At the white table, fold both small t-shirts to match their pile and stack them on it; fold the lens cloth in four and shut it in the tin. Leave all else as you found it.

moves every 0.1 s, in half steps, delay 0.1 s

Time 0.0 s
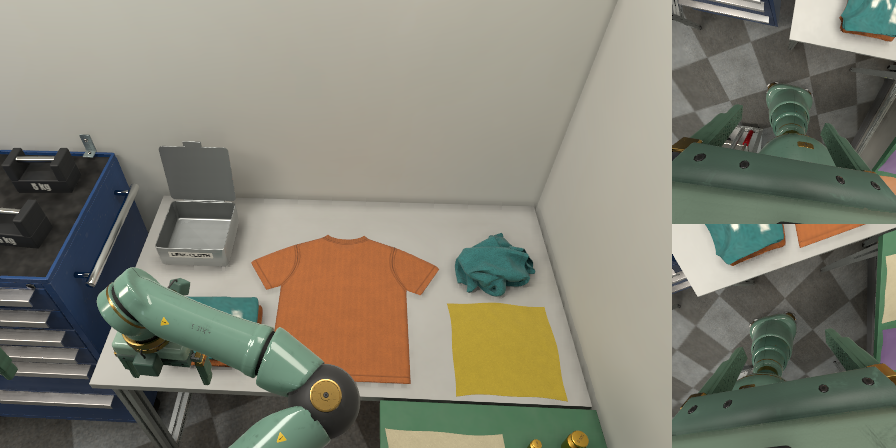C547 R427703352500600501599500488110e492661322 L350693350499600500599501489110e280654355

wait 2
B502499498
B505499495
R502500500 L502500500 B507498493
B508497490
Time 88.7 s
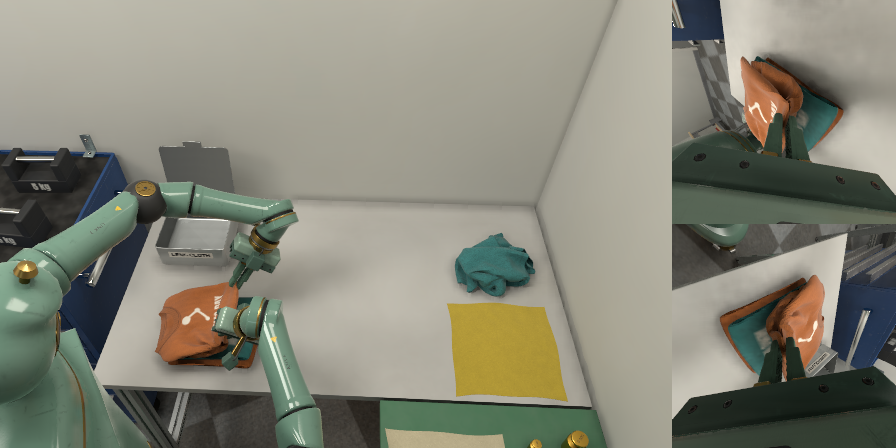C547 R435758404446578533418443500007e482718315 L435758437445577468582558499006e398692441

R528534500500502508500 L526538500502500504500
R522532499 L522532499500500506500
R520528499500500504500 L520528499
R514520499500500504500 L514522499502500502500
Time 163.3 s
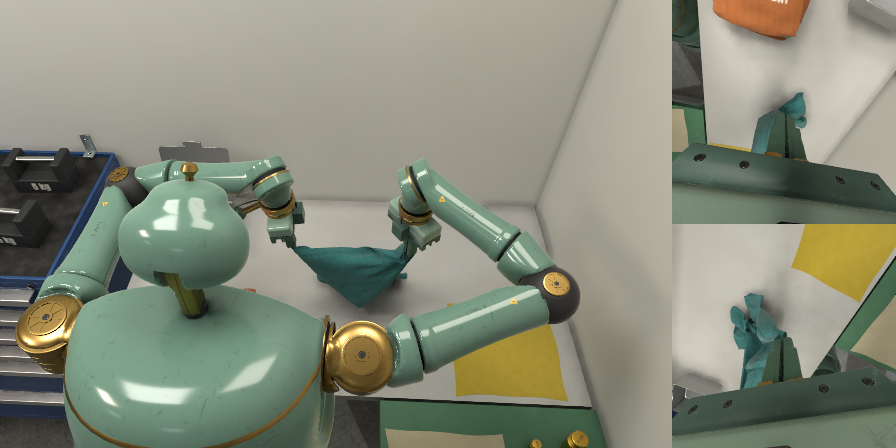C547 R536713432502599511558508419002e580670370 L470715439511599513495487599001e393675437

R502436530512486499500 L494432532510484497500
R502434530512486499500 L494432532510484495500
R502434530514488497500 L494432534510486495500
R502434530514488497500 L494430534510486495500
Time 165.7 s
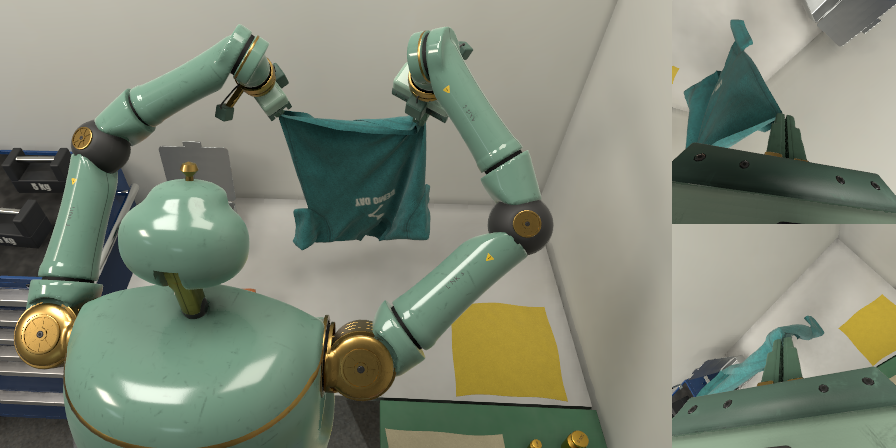C547 R538652460505588547583522449002e565644382 L467653469514585551444464575001e397639424

hold
hold
hold
hold
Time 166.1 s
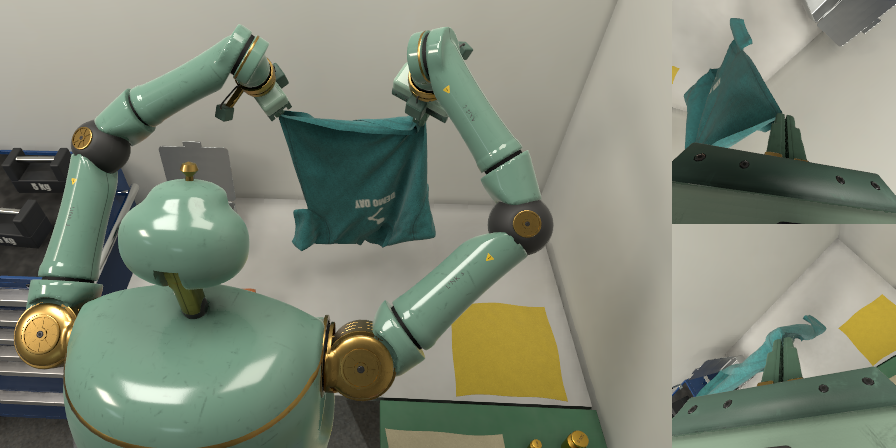C547 R538652460505588547583522449002e565644382 L467653469514585551444464575001e397639424

hold
hold
hold
hold
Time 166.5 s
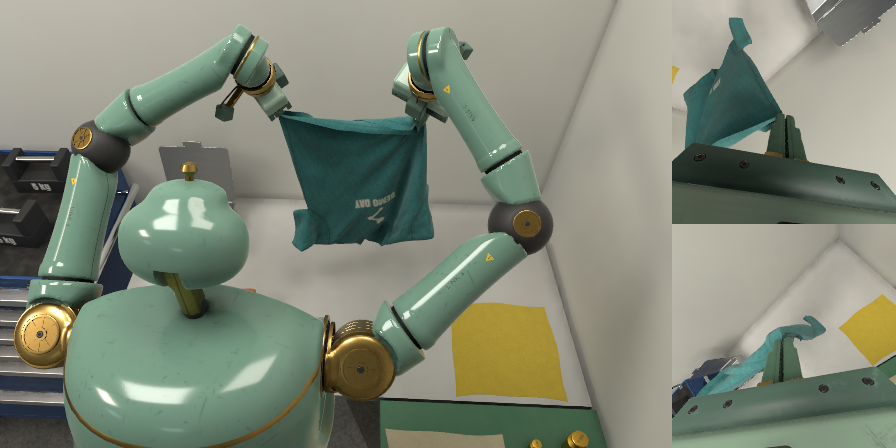C547 R538652460505588547583522449002e565644382 L467653469514585551444464575001e397639424

hold
hold
hold
hold
hold
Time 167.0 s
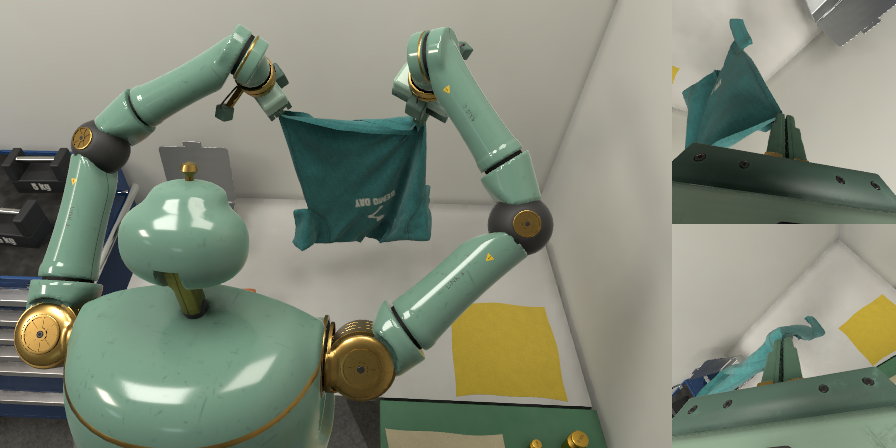C547 R538652460505588547583522449002e565644382 L467653469514585551444464575001e397639424

hold
hold
hold
hold
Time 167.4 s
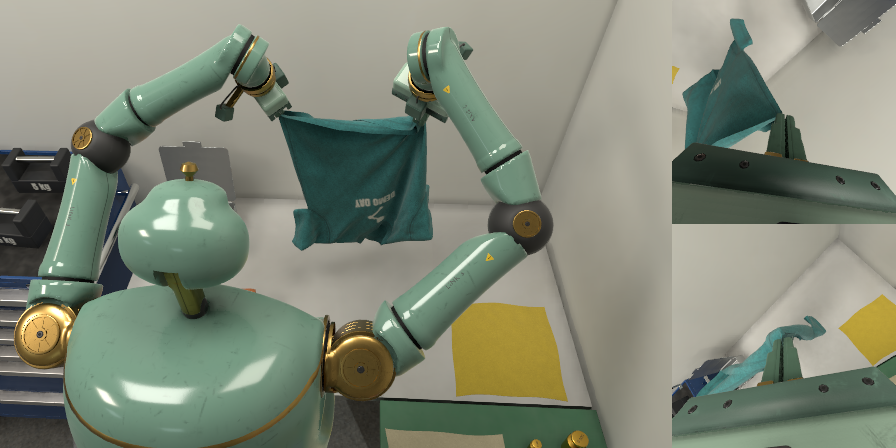C547 R538652460505588547583522449002e565644382 L467653469514585551444464575001e397639424

hold
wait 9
R498498508 L498498508
R497498518502500500500 L495498520502498500500
R496500530504500500500 L492500530504498498500
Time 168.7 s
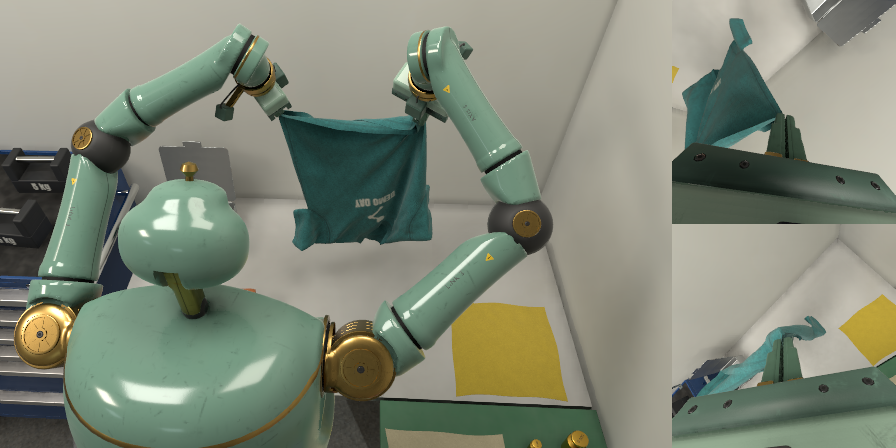C547 R538652461505588547583522449002e564644383 L467652470514585551444464574001e397639424

R496500538508500498500 L490502537506498496500
R495502548508500498500 L487504547508496496500
R495504558510500499500 L487506557510494497500
R494510566512500499500 L486510565510494497500
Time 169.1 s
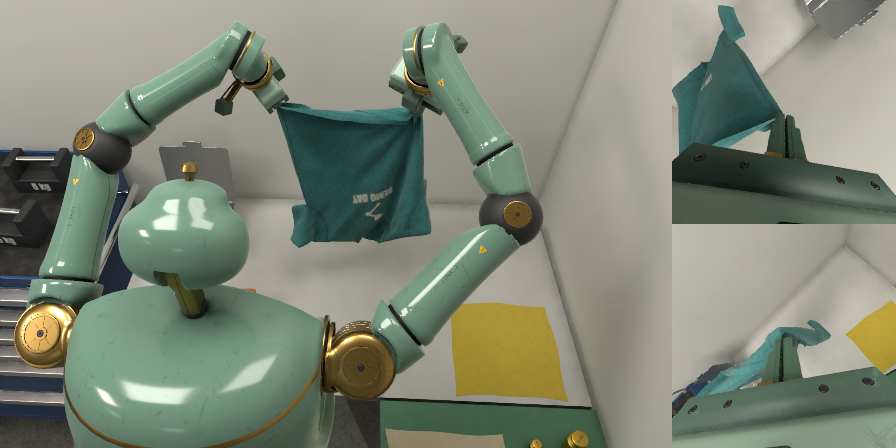C547 R537653471506586551583524450002e561644389 L465653479514582556441462571001e397642426

R494514572514500499500 L486514571512494495500e503530518
R494520574516500499500 L488520573514492493500e501536520
R494526572516500499500 L490528570515492491500e495532518
R494536564516500499500 L492538564515492491500e487530515
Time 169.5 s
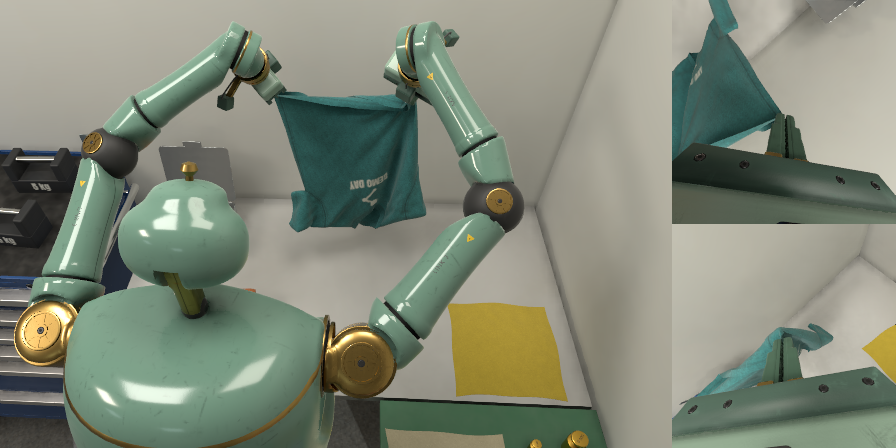C547 R536657486507581558583528452002e557648397 L462657495515576563436459565000e397649430

R495546556516500499500 L493546554514492493500e489538519
R496556540512500499500 L496556538510492493500e483534517
R499550522508498498500 L499552522506494494500
R500526506
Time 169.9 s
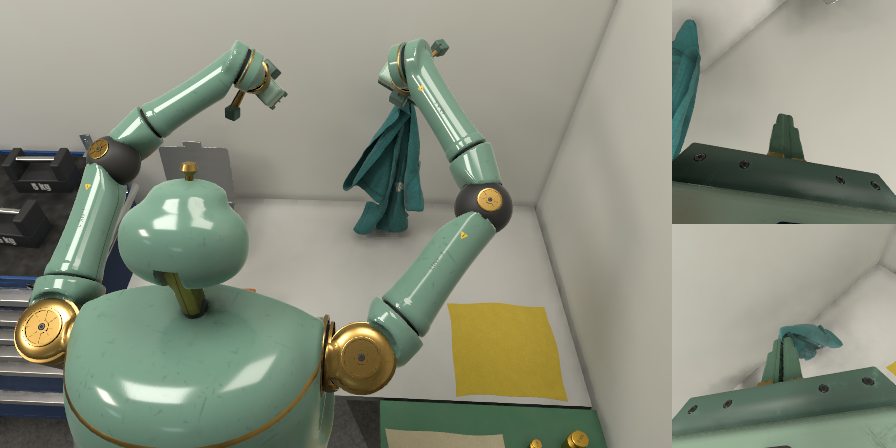C547 R535668497508576565583531454002e558656400 L461668506515570570430457557000e394656433

L500504498
hold
hold
R500500500
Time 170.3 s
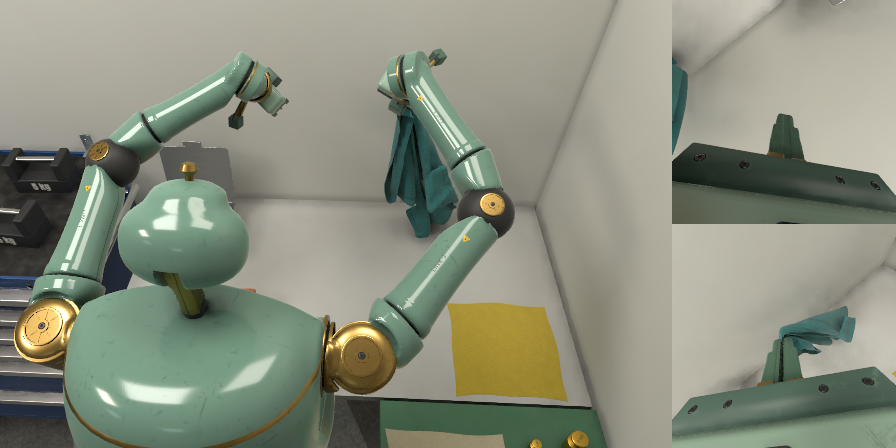C547 R535670497507575566584531455002e558656400 L461670506515569571430457557000e394656433

hold
hold
R498496498
hold
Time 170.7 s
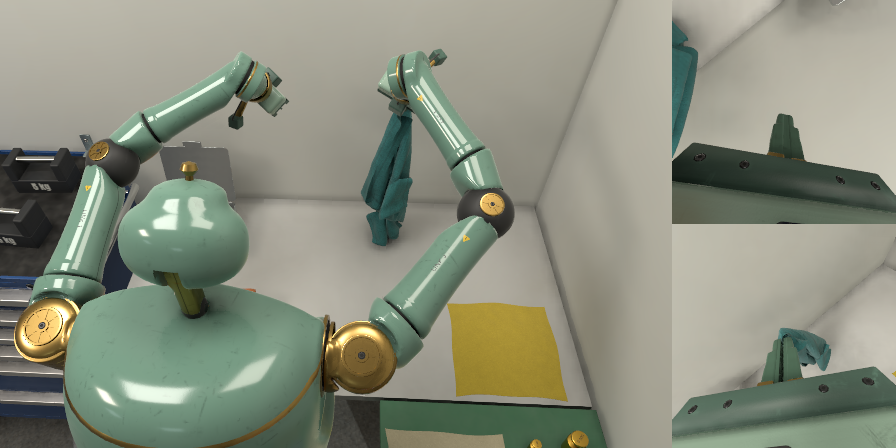C547 R535670498507575566584531455002e558656400 L461670506515569571430457557000e394656433

hold
hold
hold
hold
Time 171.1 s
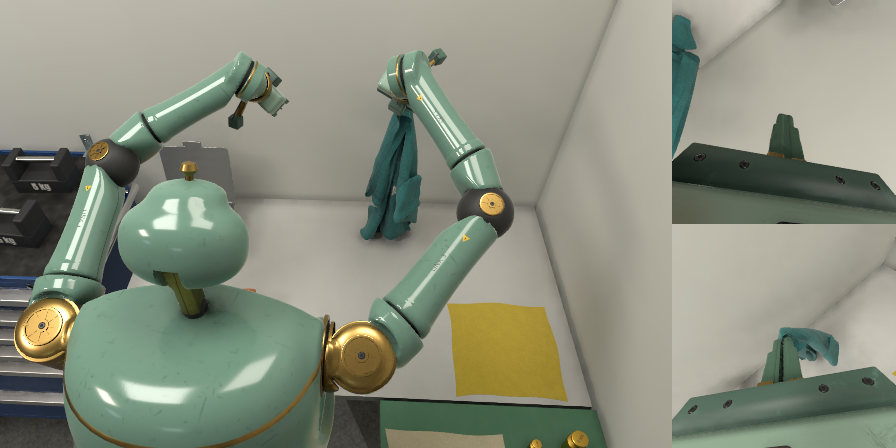C547 R535670498507575566584531455002e558656400 L461670506515569571430457557000e394656433

hold
hold
hold
hold
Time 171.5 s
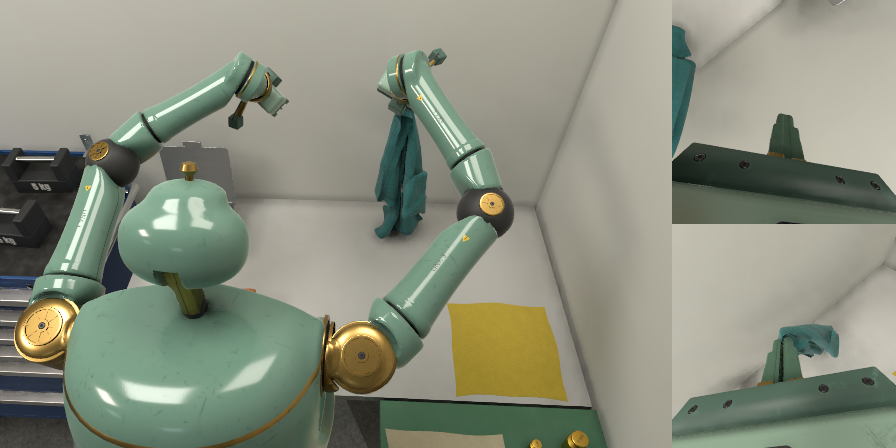C547 R535670498507575566584531455002e558656400 L461670506515569571430457557000e394656433

hold
hold
hold
hold
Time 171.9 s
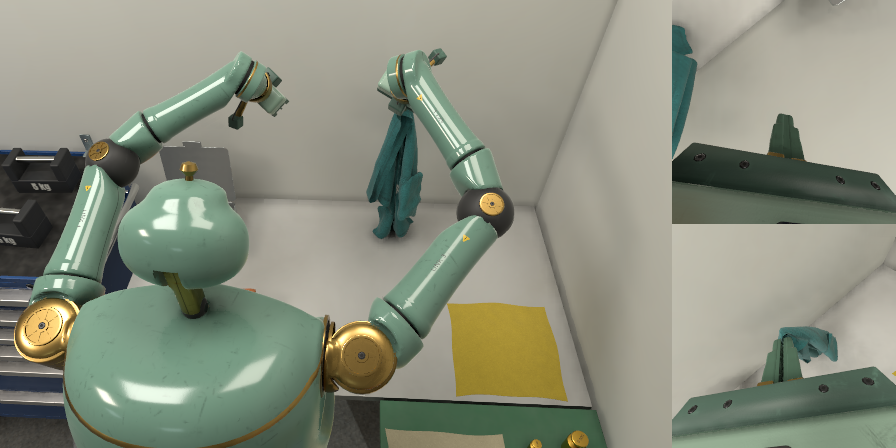C547 R535670498507575566584531455002e558656400 L461670506515569571430457557000e394656433

hold
hold
hold
hold
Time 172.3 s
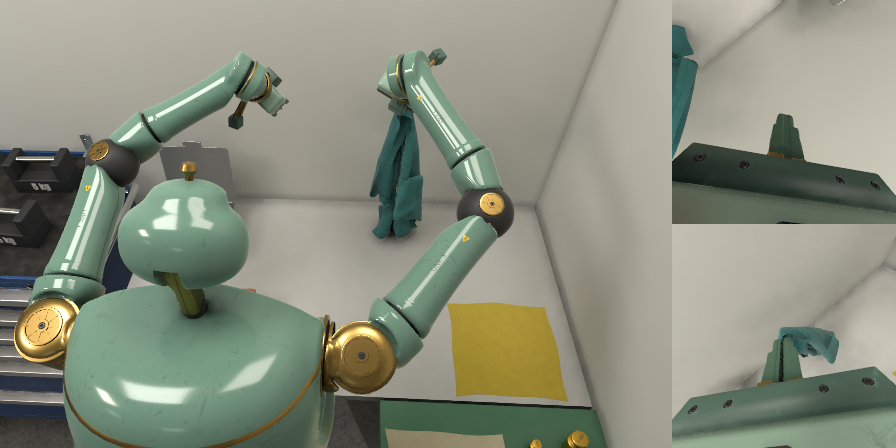C547 R535670498507575566584531455002e558656400 L461670506515569571430457557000e394656433

hold
hold
hold
hold
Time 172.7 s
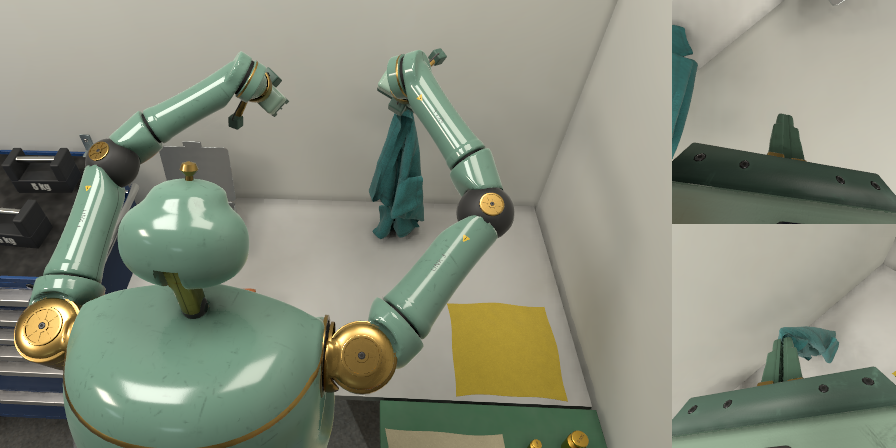C547 R535670498507575566584531455002e558656400 L461670506515569571430457557000e394656433

hold
hold
hold
hold
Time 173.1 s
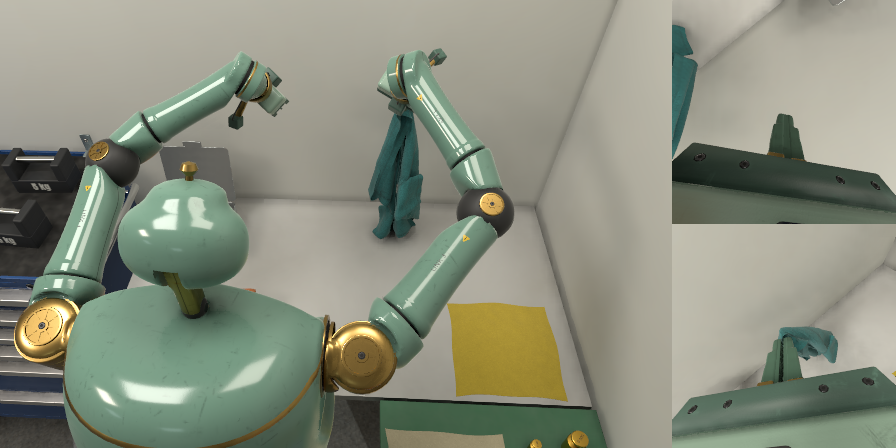C547 R535670498507575566584531455002e558656400 L461670506515569571430457557000e394656433

hold
hold
hold
hold
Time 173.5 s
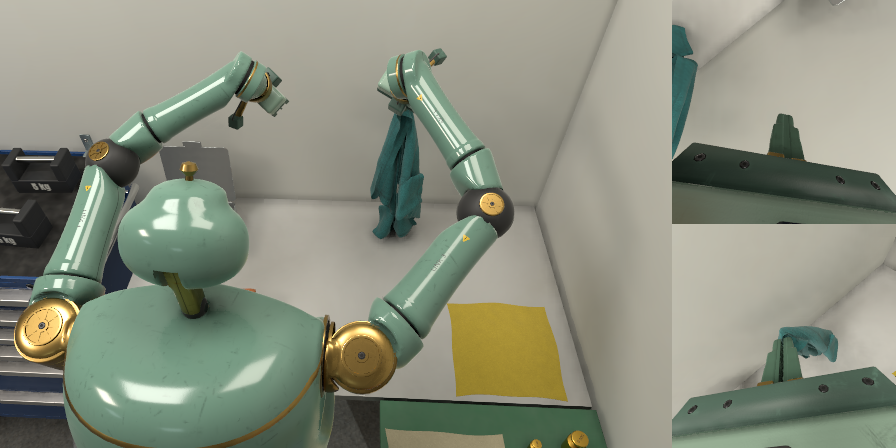C547 R535670498507575566584531455002e558656400 L461670506515569571430457557000e394656433

hold
hold
hold
hold
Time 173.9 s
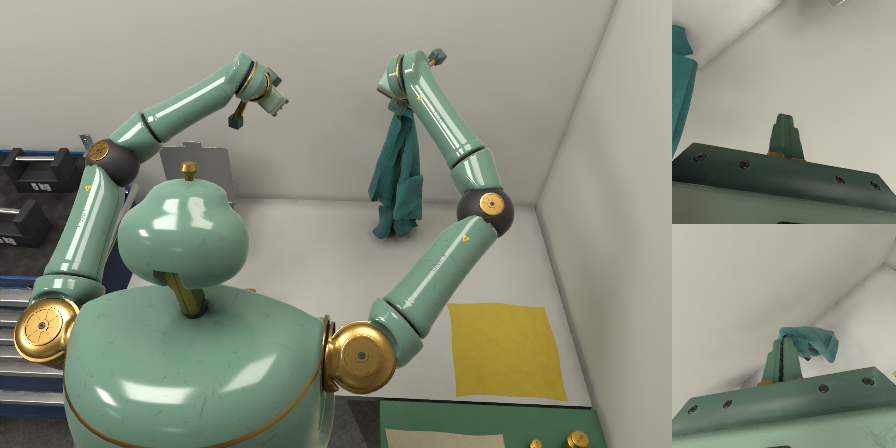C547 R535670498507575566584531455002e558656400 L461670506515569571430457557000e394656433

hold
hold
hold
hold
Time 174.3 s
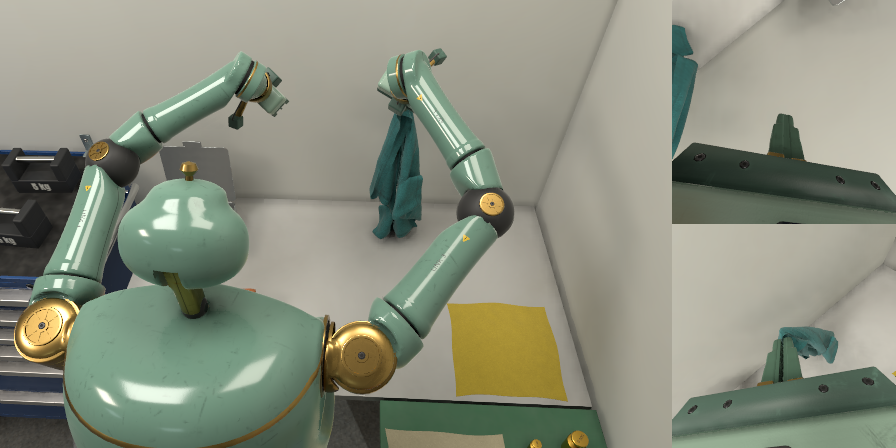C547 R535670498507575566584531455002e558656400 L461670506515569571430457557000e394656433

hold
hold
hold
hold
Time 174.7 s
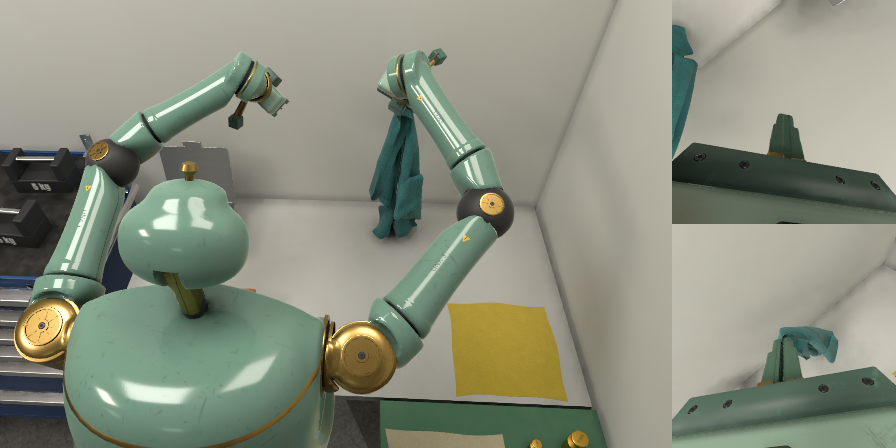C547 R535670498507575566584531455002e558656400 L461670506515569571430457557000e394656433

hold
hold
hold
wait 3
R498496496 L502502494500500498500
